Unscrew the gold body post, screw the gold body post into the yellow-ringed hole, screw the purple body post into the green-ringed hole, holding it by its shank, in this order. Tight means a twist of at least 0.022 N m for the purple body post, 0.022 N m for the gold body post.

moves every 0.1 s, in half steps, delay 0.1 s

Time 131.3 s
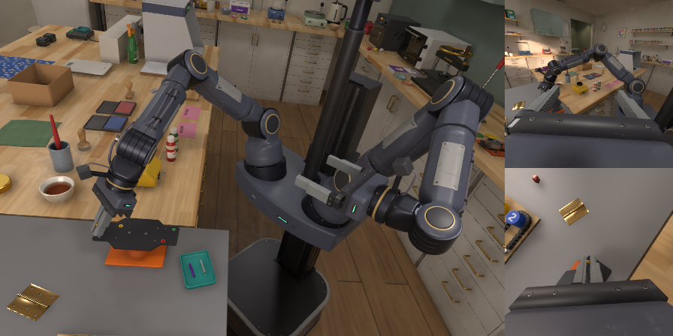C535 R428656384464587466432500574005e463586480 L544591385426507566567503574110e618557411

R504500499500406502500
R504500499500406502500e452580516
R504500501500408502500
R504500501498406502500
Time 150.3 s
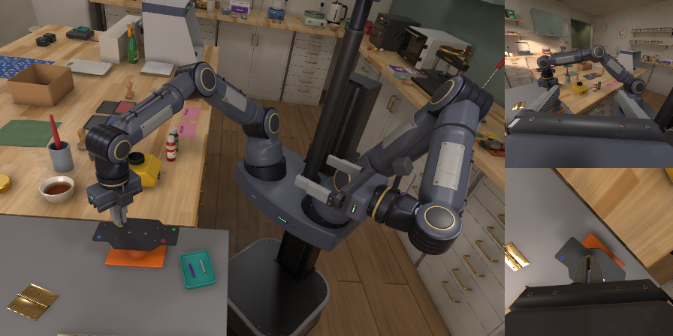C535 R438657396500600501571500571005e473586464 L544591385426507566567503574110e618557411

R502500502498618500500
R502500500500612500500
R502500500500592500500e509498494
R502500500500568500510
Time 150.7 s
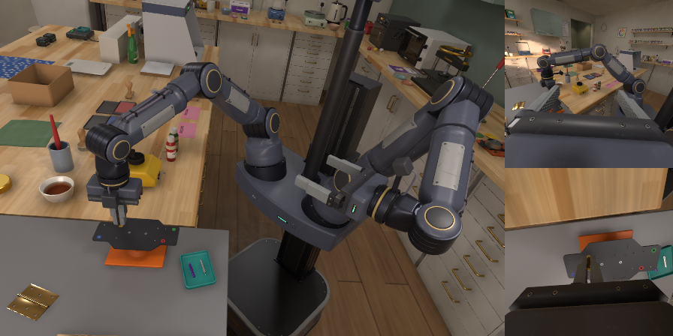C535 R438657396500600500600500491005e477584462 L544591385426507566567503574110e618557411

R502500500500536500500
R502500500500512500500
hold
R500502502
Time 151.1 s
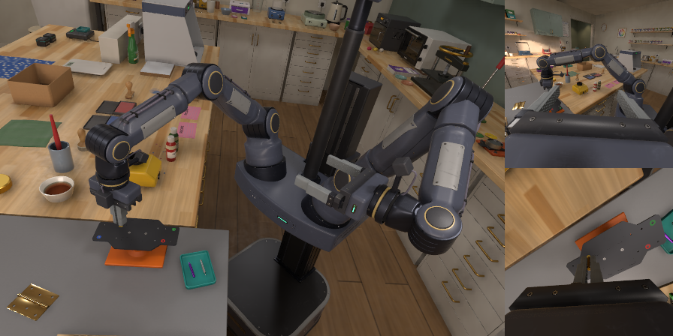C535 R438657396500600501592500460005e478584461 L544591385426507566567503574110e618557411

hold
hold
hold
R502500502500476500500
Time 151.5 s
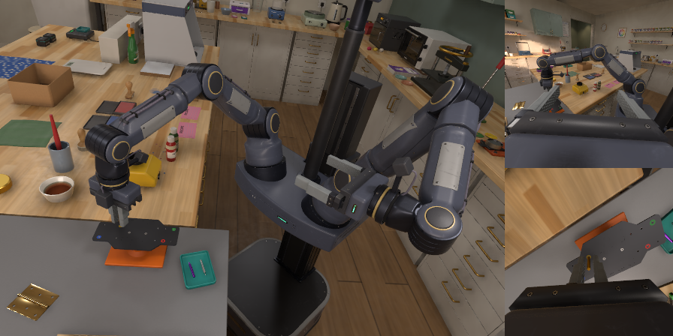C535 R438657395500600500592500460015e478585461 L544591385426507566567503574110e618557411

R502500502500446500500
R502500502500418502500
R502500502498396500500
R500500502500386500500
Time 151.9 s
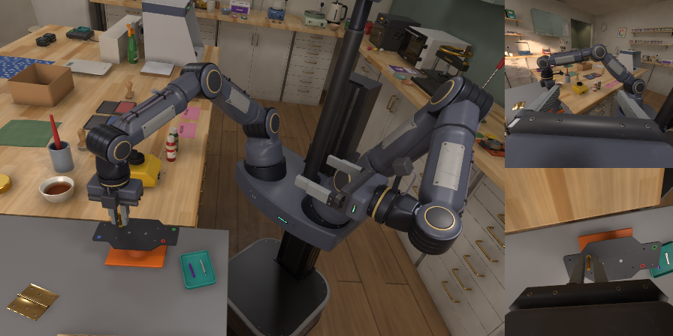C535 R438657395500600500600500507015e477585462 L544591385426507566567503574110e618557411

R500502502500382500500
R502502500500382500500e479510512
R500502502500384500500
R500500502500382500500
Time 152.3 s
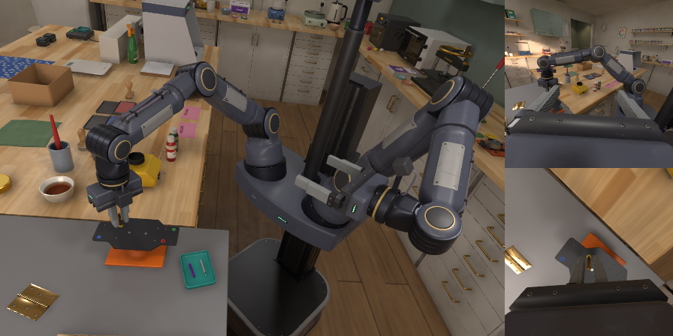C535 R438657395500600500558500581015e473586464 L544591385426507566567503574110e618557411

R502500502500382500500
R502502502500380500500
R502502502500380500500
R502502502500384500500
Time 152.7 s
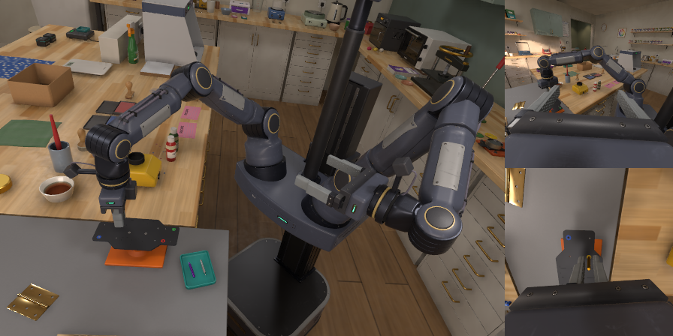C535 R438657395500600500473500596015e470588466 L544591385426507566567503574110e618557411

R502502502500384500500e484514509
R502500500500382500500
R500500502500382502500
R500500502500382502500
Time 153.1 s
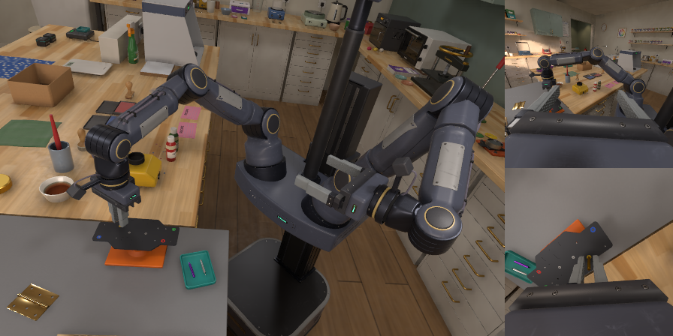C535 R438657395500600500408500540015e467591468 L544591385426507566567503574110e618557411

R500500502500384500500
R502502502500384500500
R502502500500382500500e485516505
R502502500500382500500
